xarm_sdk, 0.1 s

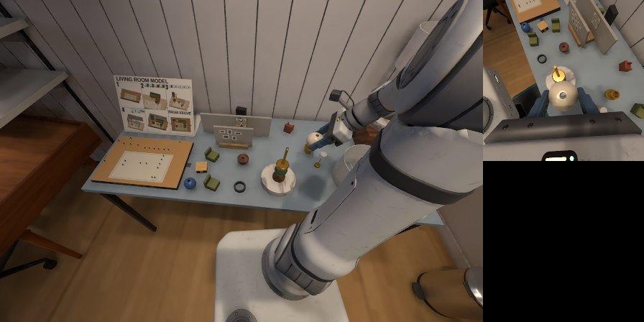R 403 -128 304, 24 43 -87, 88 -48 1, 55. Base. Camera -2 146 752, 60 -3 -80, -6 -100 0
arm.set_servo_cartesian([403.4, -127.9, 304.3, 179.5, -29.7, 61.8])
arm.set_gripper_position(422)
base.move(0.0, 0.0, 0.0)

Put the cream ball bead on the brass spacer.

arm.set_servo_cartesian([416.6, -74.6, 303.2, 179.5, -29.7, 63.8])
arm.set_gripper_position(351)
base.move(-0.2, 0.0, 0.0)
